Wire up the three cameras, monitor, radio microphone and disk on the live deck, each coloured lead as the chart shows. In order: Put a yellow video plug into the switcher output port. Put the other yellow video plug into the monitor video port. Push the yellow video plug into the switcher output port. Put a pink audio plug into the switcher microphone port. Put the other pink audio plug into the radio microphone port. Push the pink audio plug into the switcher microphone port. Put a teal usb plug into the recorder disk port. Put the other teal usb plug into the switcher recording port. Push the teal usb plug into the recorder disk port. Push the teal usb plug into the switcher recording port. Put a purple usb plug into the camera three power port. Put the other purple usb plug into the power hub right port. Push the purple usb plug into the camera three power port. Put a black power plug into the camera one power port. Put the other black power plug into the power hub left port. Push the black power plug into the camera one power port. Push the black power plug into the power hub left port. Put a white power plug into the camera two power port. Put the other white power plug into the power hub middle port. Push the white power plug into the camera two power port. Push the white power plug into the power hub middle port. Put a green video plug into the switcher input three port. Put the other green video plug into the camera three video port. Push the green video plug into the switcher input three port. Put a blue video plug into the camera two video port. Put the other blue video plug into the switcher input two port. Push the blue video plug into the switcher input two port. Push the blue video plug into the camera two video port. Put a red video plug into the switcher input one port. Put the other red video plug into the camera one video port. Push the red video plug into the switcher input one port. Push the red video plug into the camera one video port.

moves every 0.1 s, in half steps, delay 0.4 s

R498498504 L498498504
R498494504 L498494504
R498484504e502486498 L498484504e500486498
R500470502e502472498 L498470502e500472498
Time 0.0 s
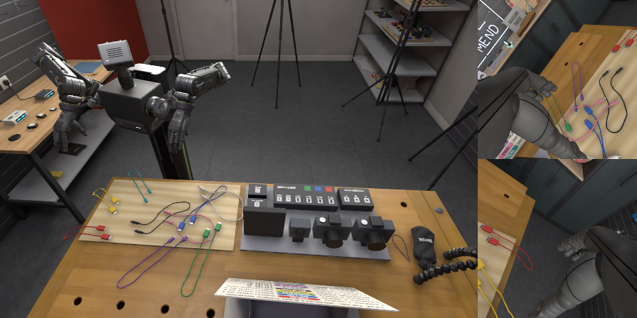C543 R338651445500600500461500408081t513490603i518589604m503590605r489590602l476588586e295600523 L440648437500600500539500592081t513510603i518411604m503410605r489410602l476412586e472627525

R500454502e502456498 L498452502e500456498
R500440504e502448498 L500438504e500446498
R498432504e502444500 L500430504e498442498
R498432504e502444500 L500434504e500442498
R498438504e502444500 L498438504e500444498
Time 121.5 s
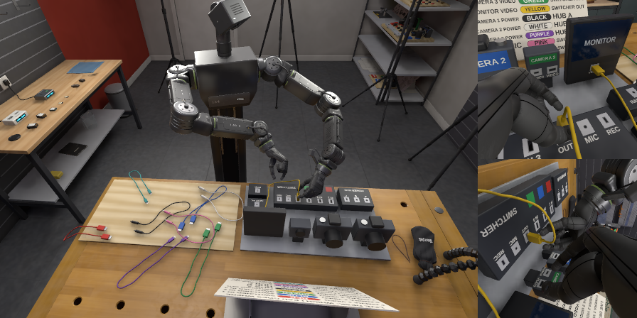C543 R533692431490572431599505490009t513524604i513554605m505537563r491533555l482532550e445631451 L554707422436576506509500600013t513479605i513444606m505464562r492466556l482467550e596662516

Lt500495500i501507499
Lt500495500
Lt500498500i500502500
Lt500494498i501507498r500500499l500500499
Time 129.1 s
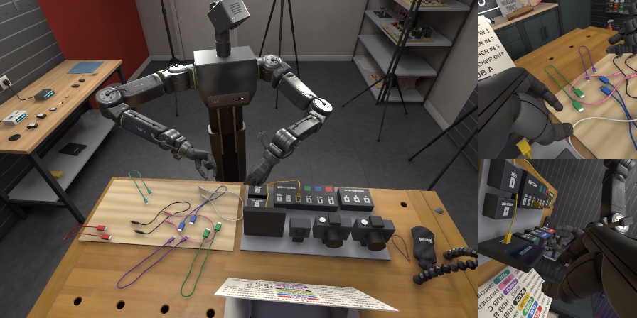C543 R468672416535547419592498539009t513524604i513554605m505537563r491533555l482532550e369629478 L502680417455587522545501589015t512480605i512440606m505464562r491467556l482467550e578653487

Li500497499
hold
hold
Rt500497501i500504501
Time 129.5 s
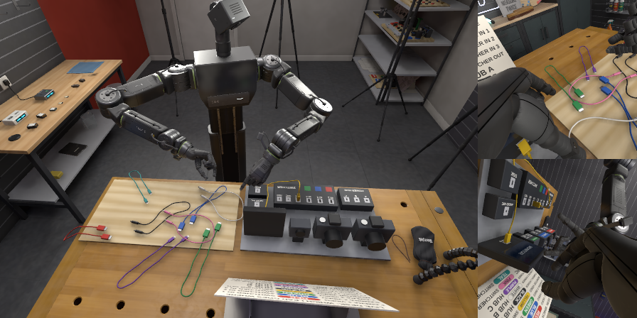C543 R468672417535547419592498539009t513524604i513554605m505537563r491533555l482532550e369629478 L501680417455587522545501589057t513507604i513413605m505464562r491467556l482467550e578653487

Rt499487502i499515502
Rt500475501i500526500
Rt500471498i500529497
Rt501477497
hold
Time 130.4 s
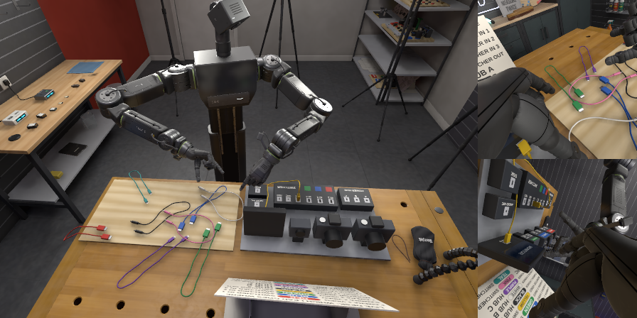C543 R468672417535547419592498539057t513492604i512587604m505537563r491533555l482532550e369629478 L502680417455587522545501589061t513510603i513411604m505464562r491467556l482467550e578653487

B505491475
B509484456
B512479443
B514477437
B513478439
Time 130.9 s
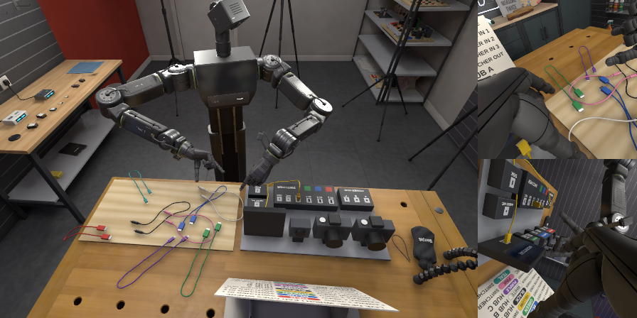C543 R466672416533547418593498537061t513489603i512589604m505537563r491533555l482532550e366629480 L499680417455586522546501589061t513510603i513411604m505464562r491467556l482467550e575653483

B511482448
B507487464
B503494483
hold
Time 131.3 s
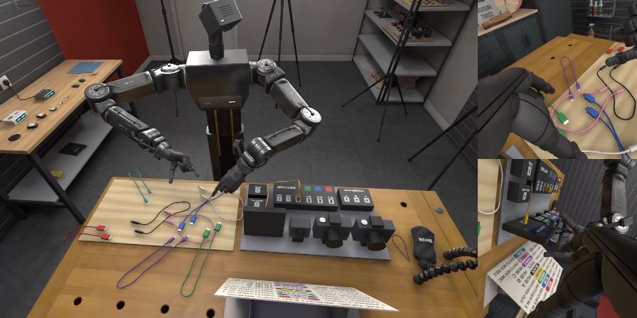C543 R440672414522547414597498524061t513489603i512589604m505537563r491533555l482532550e352629489 L473680409459586529558501581061t513510603i513411604m505464562r491467556l482467550e559653467

hold
hold
hold
hold
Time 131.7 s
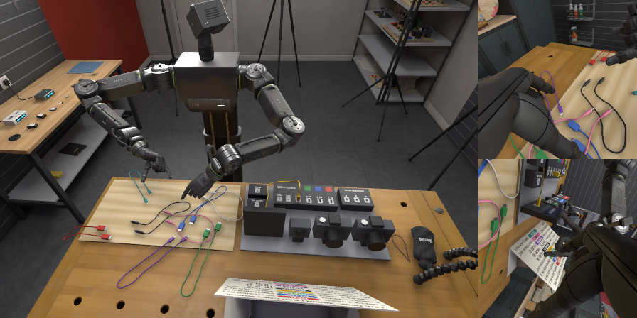C543 R419672415513547413599498513061t513489603i512589604m505537563r491533555l482532550e341629499 L452680407463587533567500575061t513510603i513411604m505464562r491467556l482467550e545653455

hold
hold
hold
hold
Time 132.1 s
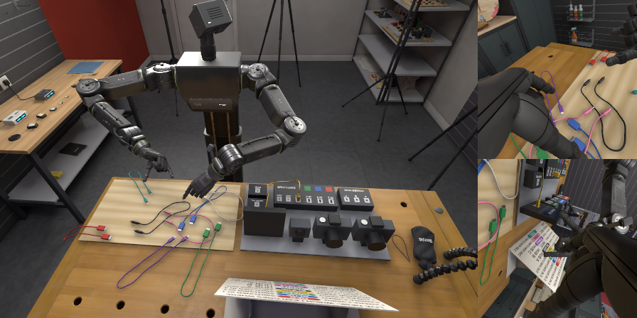C543 R421672415513547413599498513061t513489603i512589604m505537563r491533555l482532550e341629499 L453680407462586533566501575061t513510603i513411604m505464562r491467556l482467550e545653455

hold
hold
hold
L498502504i500501500
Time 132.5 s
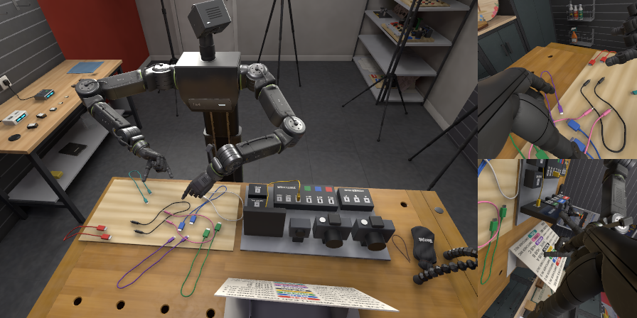C543 R420672415513547413599498513061t513489603i512589604m505537563r491533555l482532550e341629499 L453680407462587533566501575061t513510603i513411604m505464562r491467556l482467550e545653455

L486520508498496498500t500494501i500506501
L468544514498494498500t500491500i500510497
L444574520496488496500t500488495i500511491
L424594525496486494500t500487488i500509488
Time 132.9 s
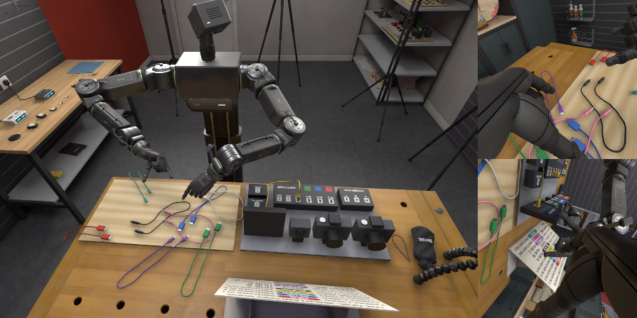C543 R420672415513547413599498513061t513489603i512589604m505537563r491533555l482532550e341629499 L453680407462587533566501575061t513510603i513411604m505464562r491467556l482467550e545653455

L412610529496482492500t500489488i501508489
L406618533494482492500t500489491i500508494
L404620533494480492500t500499500i500501499
L408616533492482494500t499497500i500504498m500500498r500499498l500500499
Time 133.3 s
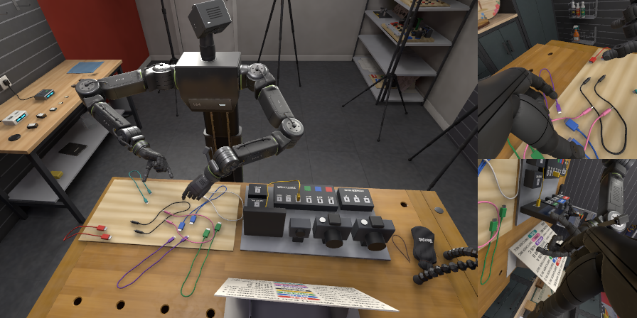C543 R420672415513547413599498513061t513489603i512589604m505537563r491533555l482532550e341629499 L447688408462587531564500577041t513499602i513426600m505464562r491467556l482467550e540657454

L418604529494484494500t500498499i500502499m500500501r500499500l501500500
L432586525494486496500t500494497i500505498m500499500r500500499
L456556518496490496500t501493497i501505499m500500498r500500498l500500498
Lt501493498i501506498l500500498
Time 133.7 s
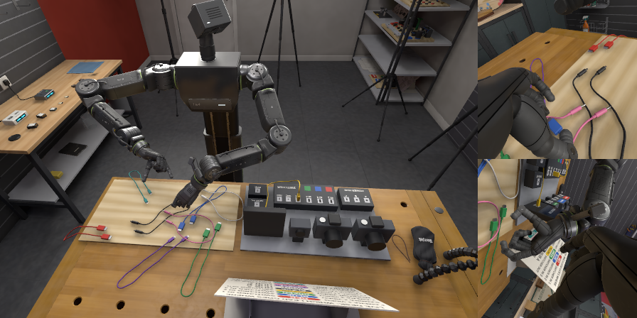C543 R420672415513547413599498513061t513489603i512589604m505537563r491533555l482532550e341629499 L433706412464590525556499583029t513489593i513433593m505464562r491467556l482467550e528666455

Lt500503500i500499501m500500501r500500501l500500501
Lt500504501i499496501l500500501
Ll500500501
Ll500500501
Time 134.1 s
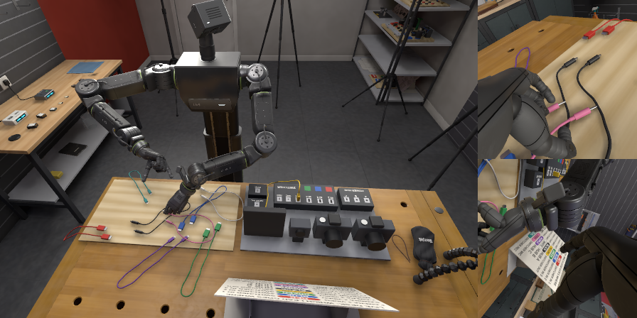C543 R420672415513547413599498513061t513489603i512589604m505537563r491533555l482532550e341629499 L422719415465591521550500587019t513483590i514439590m505463560r491466554l482467548e518672458

hold
hold
hold
hold
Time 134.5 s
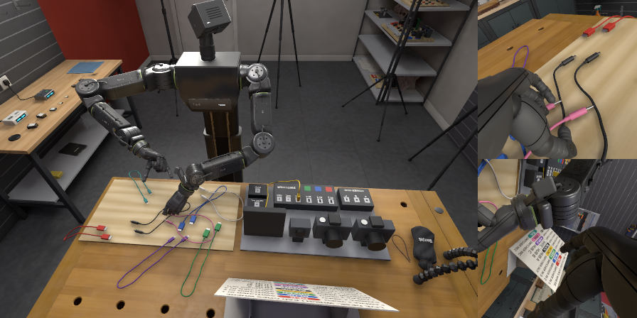C543 R420672415513547413599498513061t513489603i512589604m505537563r491533555l482532550e341629499 L422720416465591520549500587024t514485591i513436591m505463562r491466555l482467550e518673458

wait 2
L492508502t500497500i500502501e486498498
L480520504500498500500t500495500i500505501e474502502
L472534504e462508506
L470544504498498500500i501505500e458514512
L478544504t501498500i501506500e464514512
L490540502i501506500
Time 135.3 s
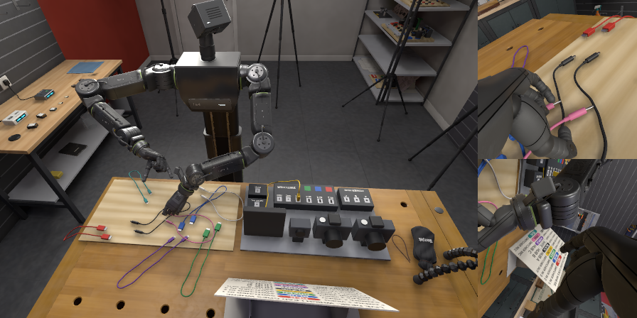C543 R420672415513547413599498513061t513489603i512589604m505537563r491533555l482532550e341629499 L421721416465591520549500587022t514484591i513437592m505463562r491466555l482467550e518673458

L498526502t501498500i501506500
Lt500497500i500506500
Lt500496500i500506500
Lt500496500i501505500
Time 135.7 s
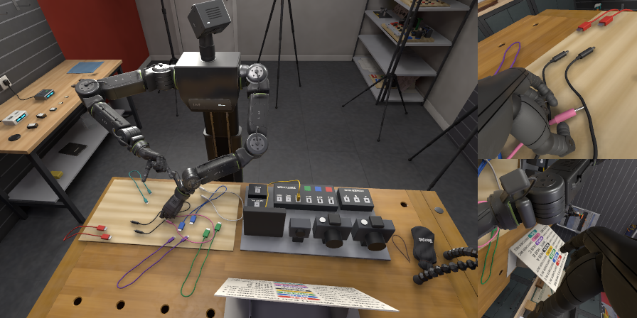C543 R420672415513547413599498513061t513489603i512589604m505537563r491533555l482532550e341629499 L416728416465592520549500587013t514480591i515445592m505463562r491466555l482467550e511675460

Lt500496500i501505500
Lt500496500i501505500
Lt499496500i500505499
Lt499500500i500501499
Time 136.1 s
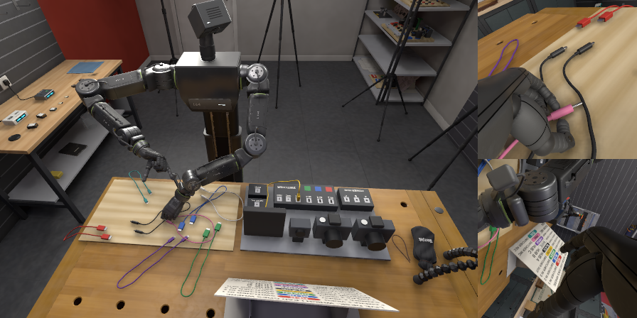C543 R420672415513547413599498513061t513489603i512589604m505537563r491533555l482532550e341629499 L416729416465592519549501587007t515477590i515451592m505463562r491466555l482467550e510675460

Lt499498499i500503498m500500499r500500499l501500499
Lt500495498i501505497m500500497r500500497l501500498
Lt500494498i501506497
Lt500493498i501507497m500500497l500500498
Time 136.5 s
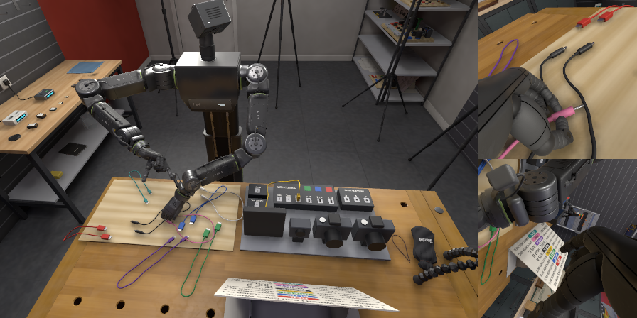C543 R420672415513547413599498513061t513489603i512589604m505537563r491533555l482532550e341629499 L416729416465592519549501587002t515474590i516455592m505463562r491466555l482467550e510675460

Lm500500497r500500498l500500498
Lr500500498
Lm500500497r500500498l501500498
hold
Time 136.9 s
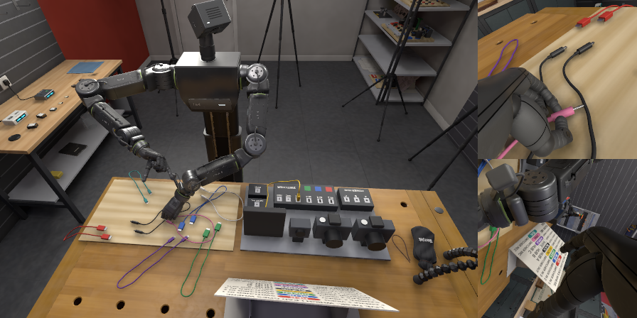C543 R420672415513547413599498513061t513489603i512589604m505537563r491533555l482532550e341629499 L416730416465592519549501587002t515473590i516456591m506463559r492466553l482467548e510675460

Lm500500498r500500498l500500498
Lm500500498r500500498
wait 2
Lm500499499r500499499l500499499
hold
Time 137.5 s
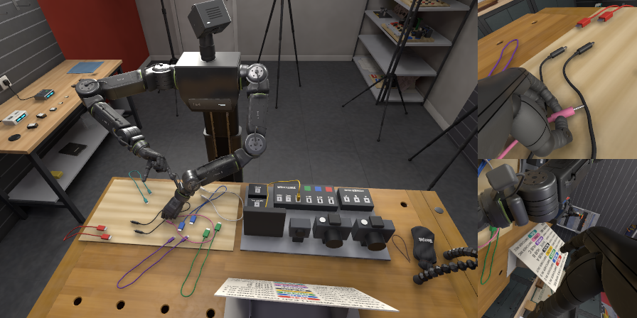C543 R420672415513547413599498513061t513489603i512589604m505537563r491533555l482532550e341629499 L416730416465592519549501587001t515473590i516456592m506463555r492466549l482467545e510675460

hold
hold
hold
Lr500499499l500499499
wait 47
R496506506502500498500t499506501i500494501 L504468502
R488514512502502496500t500510499i501488496 L508434506498502500500t501490495i502509494r499499500
R480524518504502492500t500513495i500485490 L520388520492508496500
R474530522506502490500t500513488i500488487 L538360536486516490500t501491496i502508495e564448466
R468538520510504494500t500511488i500490491 L556340544490518492500t501490496i502509494e580434463
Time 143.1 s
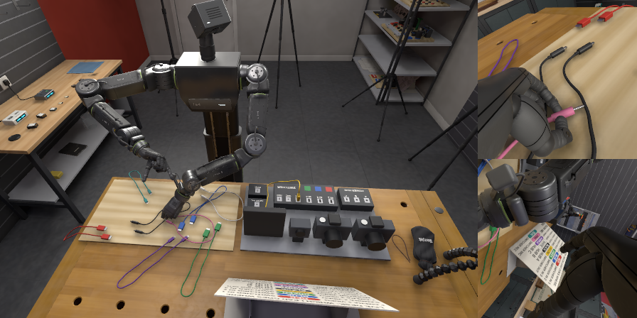C543 R420672415513547413599498513058t513491604i512587604m505537563r491533555l482532550e341629499 L416729416465592519549500587002t515473590i516456592m506462553r492465547l482465543e510675460

R464544514514506500500t500510492i500497496 L568334545502518500500t501489495i502510493e586428467
R462548506518510506500t500503496i501497499 L574332535522510512500t501488495i502511493e588432475
R462550502520510508500t500503499i500497500 L570330525538504526500
R464548500520512510500i500498500 L548328514546500542500
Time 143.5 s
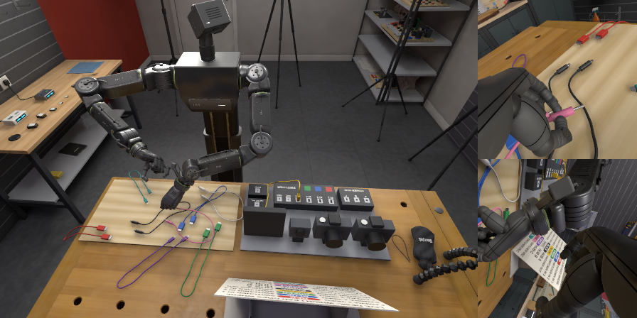C543 R416676417514548414599493513034t513506596i513570593m505537563r491533555l482532550e340628501 L419713419468593516552503585001t515473590i516456591m506462553r491464547l481465543e516671457

R466546500520512512500t500506499i500495499m500500498r500501499l500501499 L516330510542498558500
R470546502518512512500t500502500i500499500m500500499r500501500l500501500 L468340510521504566500
R472544502518512512500t501504499i501495499m500500499r500500499 L430352513499510568500
R474542502518512512500t501499500i500501500m500500501r500500501l500500501 L418354515486512560500e452498490
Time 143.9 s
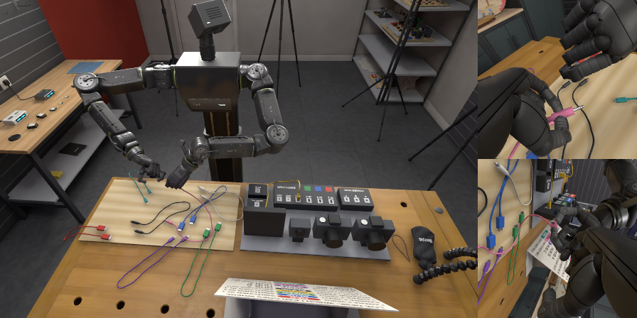C543 R410684418509556418600495508026t513512591i513565592m505537563r491533555l482532550e340623501 L430687424462589527556499583001t514472590i517456592m506462553r491464547l481465543e530661453

R476540500518512510500t500499500 L428346515482512548500
R482538502516512510500r500500501 L456336514486508532500
R488534504514512508500 L480328512492506520500t503488493
R494532508510512506500 L496332510
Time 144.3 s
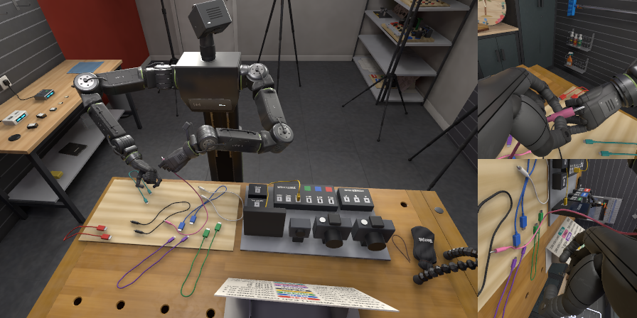C543 R404693418499565424600501500020t514517590i514561591m505537562r492534555l482533550e341623499 L422660426435566537558512581001t514472590i517457591m506462553r491464547l481465543e531660453

R494528510510510504500 L502344508
R496526512508510502500 L502362506
R496522510506510502500 L502378504t502489494i501509494
R498520510506508502500 L502396504t502493497i501506497
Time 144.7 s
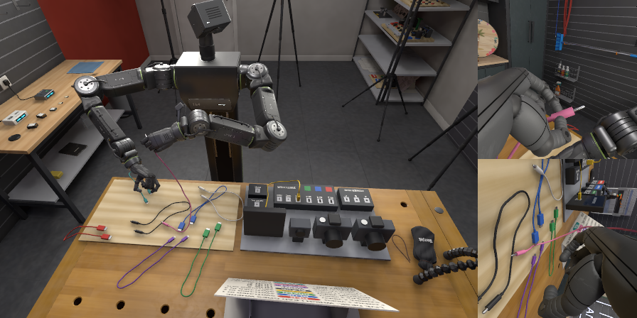C543 R401699418492571430600506494022t513515590i514563591m505537562r492534556l482533550e341627498 L416634427427559535558525577001t514472590i517456591m506462553r491464547l481465543e525651448

R500518508504506502500 L504414504t502495498i500504498m500500499
R502514508504506500500 L504432504
R502512506 L504450504i499505497
R502506504502504500500 L504468504
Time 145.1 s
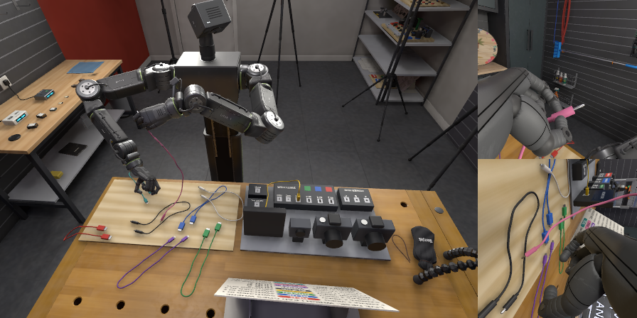C543 R400703420487574434599508489022t513515590i514563591m505537562r492534556l482533550e341631499 L416613427427559536558525577001t515473590i517456592m506462553r491464547l481465543e521639445

Le502488500
hold
L502496502500500502500
hold
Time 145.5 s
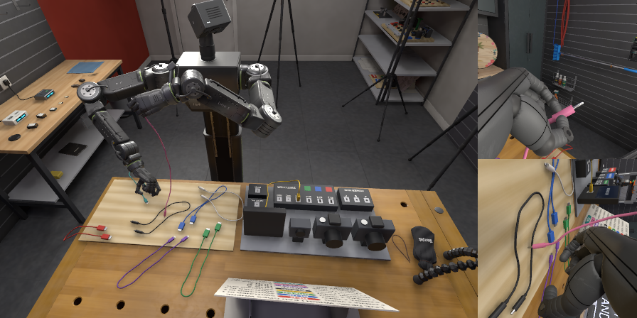C543 R399705420485575436599508487022t513515590i514563591m505537562r492534556l482533550e341633500 L416605427427559536558526577002t516473590i516456592m506462552r491464547l481465543e519633445

hold
R502500504
L504500504
hold
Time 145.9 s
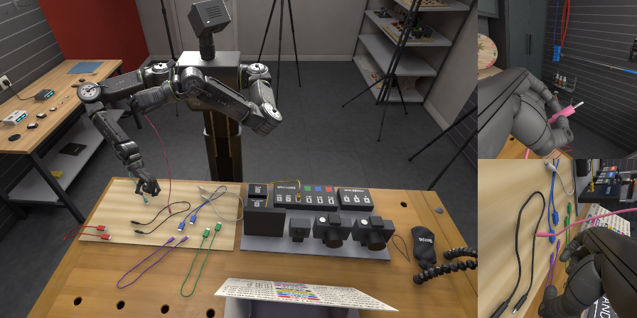C543 R399705420485575436599508486022t513515590i514563591m505537562r492534556l482533550e341633500 L416603427427558535558526577002t516473591i516456592m506462552r491464547l481465543e519632445

hold
hold
hold
hold
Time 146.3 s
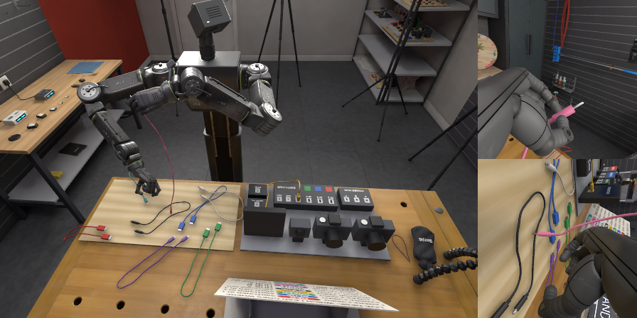C543 R399706420485575436599508486022t513515590i514563591m505537562r492534556l482533550e341633500 L416604427427558536558526577002t516473590i516456592m506462552r491464547l481465543e519632445

hold
hold
R524506510492496504500
R548514520482492510500
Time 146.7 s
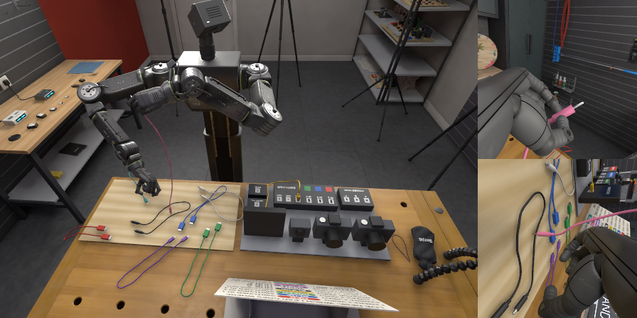C543 R399706421485575436599508486022t513515590i514563591m505537562r492534556l482533550e341633500 L416604428427558536558526577002t516473590i516456592m506462552r491464547l481465543e519632445

R578526533468486516500
R596532537456484520500 Lt499494497
R608538535450482522500
R608542525448482520500
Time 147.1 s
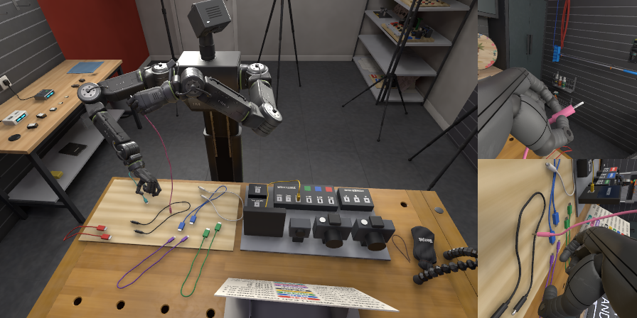C543 R401706421485574435599509487022t513515590i514563591m505537562r492534556l482533550e341634500 L416604427427558536558526577002t516473590i516456592m506462552r491464547l481465543e519632445

R582540499460486516500
R550538476474492510500
R522526472486496506500
hold
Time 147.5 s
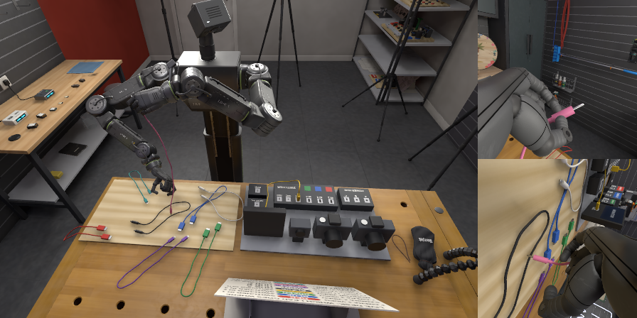C543 R415711426484557419598517493022t513515590i514563591m505537562r492534556l482533550e343649501 L416604428427558536558526577002t515473590i516456592m506462552r491464547l481465543e519632445

hold
hold
hold
hold
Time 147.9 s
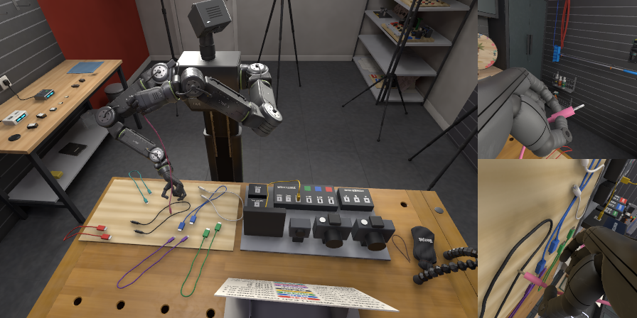C543 R423716422486543411597522495022t513515590i514563591m505537562r492534556l482533550e349662500 L416604427427558536558526577002t515473590i516456592m506462552r491464547l481465543e519632445

R498504490494500494500t501504500i501495500
R494510480488500488500
R490516468484500484500 L502498502
R490520462484498484500t500503500i500496500
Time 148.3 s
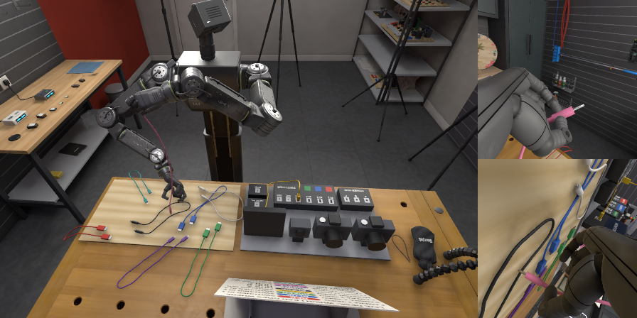C543 R423717422486543411597522495022t513515590i514563591m505537562r492534556l482533550e350662499 L416604428427558536558526577002t515473590i516456592m506462552r491464547l481465543e519632445

R490520462i500496500
R492516468t500502500i500496500
R496510480496500498500t500503500i500496500
Rt501503500i501496501
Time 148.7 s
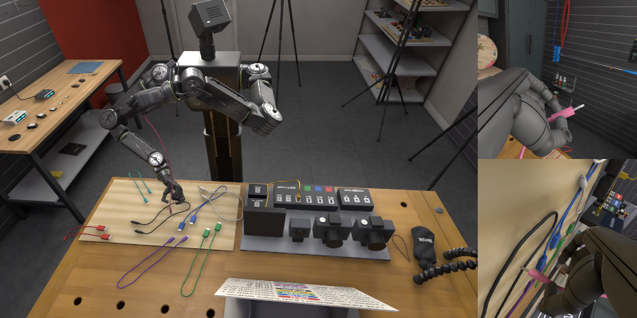C543 R422718418488539408599516494016t514519590i515559591m505537562r492534556l482533550e351666502 L416604427427558536558526577002t515473590i516456592m506462552r491464547l481465543e519632445

R502500498t501504500i501496500
Rt500504500i500495500
Ri500495500
Rt500503500i500495500
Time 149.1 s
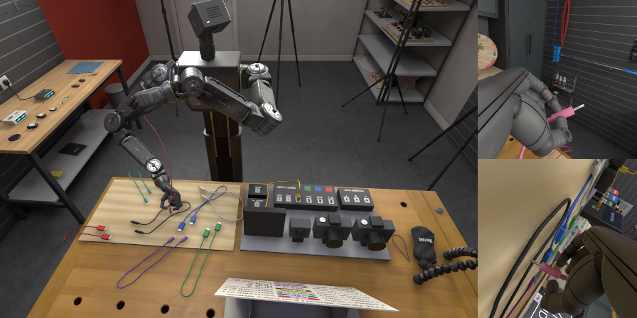C543 R421721413490535407599512494010t514523590i515553591m505537562r492534556l482533550e354672503 L416604427427558536558526577002t515473590i516456592m506462552r491464547l481465543e519632445

Rt500503500i500495500
Rt500503500i500495500
Rt500504500
Rt500501498i500498498
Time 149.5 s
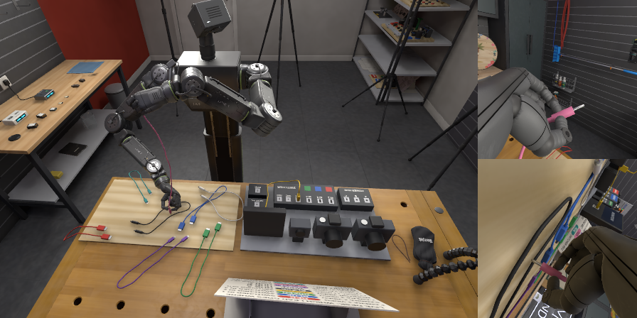C543 R421721413490535407599512494003t514526590i515548592m505537562r492534556l482533550e354672503 L416603427427558536558526577002t515473590i516456592m506462552r491464547l481465543e519632445

Rt501504497i501496496m500500498r500500498l500500498
Rt501507496i501493495m500500497l501500498
Ri501494496r500500497
Rt501508496i501493496m500500497l501500498
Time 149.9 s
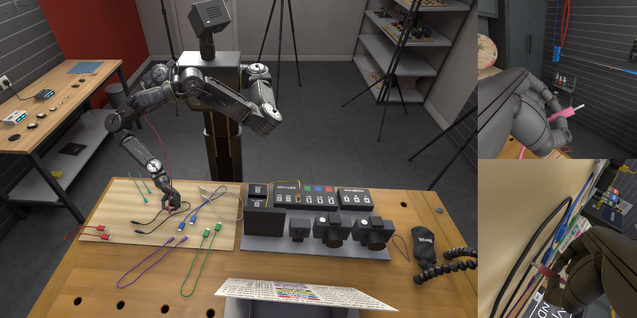C543 R421721413490535407599512494001t514528592i515545593m506537562r492534556l482533550e354672503 L416603427427558536558526577002t515473590i516456592m506462552r491464547l481465543e519632445

R502490502t501512494i502490494r500500498 L506514502498500498500
R502474502t502513493i503489493m500500497r500500498l500500498 L510540502496500498500t502495497
R504454502r500500498l500500498 L532564498484500488500
R512436502500500498500t502514493i503488493m500500497r500500498 L568574495464502476500
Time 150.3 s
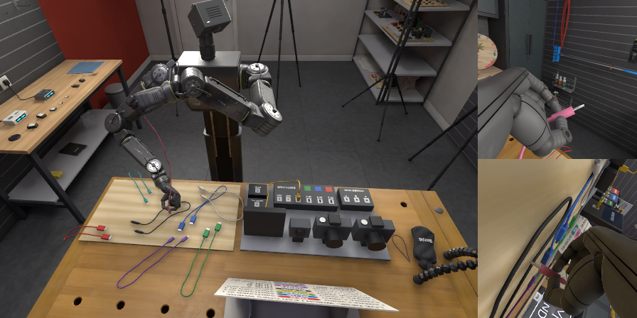C543 R421721413490535407599512494001t514527591i516545592m506537560r492534553l482533548e354672503 L416603427427558536558526577002t515473590i516456592m506462552r491464547l481465543e519632445

R524422500502500496500r500500498l500500498 L604570491442504460500t501493497
R538412500502498492500 L632560489428506449500t500492497i501507496
R556412500504498490500i503488492m500500498r500501498l500501498 L646550487420506441500t501491496i502508495
R570420501504498486500e508470450 L652546485422508439500t501490495i502509494
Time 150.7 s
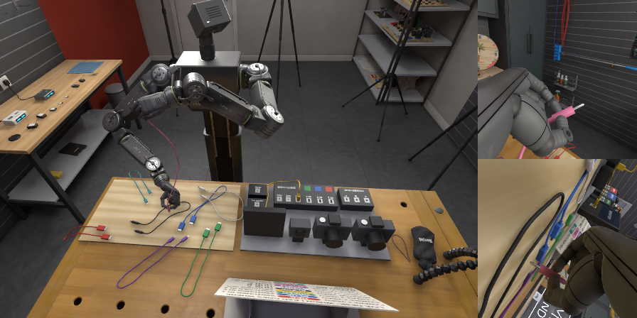C543 R421717413490535407599511494001t514527591i516545592m506537556r492534551l482533546e353670502 L418610427428562533559528576002t516473590i516456592m506462552r491464547l481465543e521635445

R582430501504498482500e520484446 L654544483428508437500t501489495i502510493e612470539
R590438501504498480500e530494446 L654544481434510435500i502511493e608474547
R594440501504496480500m500501499r500501499l500501499e536502448 L654546481440510436500t501488494i502512493e612464557
R594442501504496480500e542504448 L654546483444510438500e609466567
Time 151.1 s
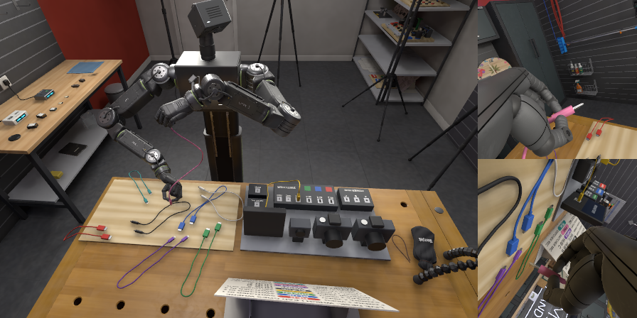C543 R427704413492537407600507495001t514528591i516545592m506537554r492534549l482534544e351663498 L438621424448585506569537563001t516472590i516456592m506462552r491464547l481465543e536634448

R594442501504496480500e546506448 L654548483450510440500e603478573
R594442501504498480500 L654548483458510444500e595492577
R594442501504498480500 L652550481464510446500
R594442499504496480500 L652550479470510448500
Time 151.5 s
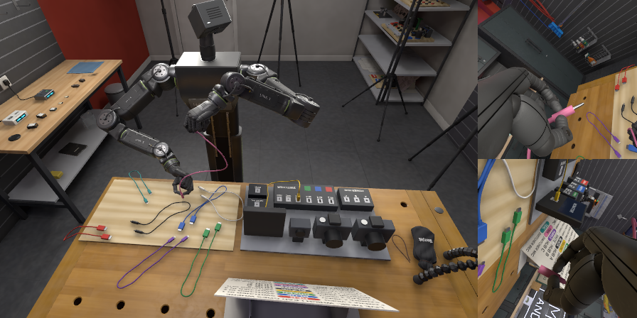C543 R443693413498540408600496496001t514527591i516545592m506538553r492535547l482535543e356661488 L466630419482594472585529545001t516472590i516456592m506462552r491464547l481465543e558629457

R594442499506496480500 L652552479472512452500
R592442501506496480500 L654550479476514456500
R590444501504498480500 L654550481480516460500
R584446503504498480500 L652548481484516464500
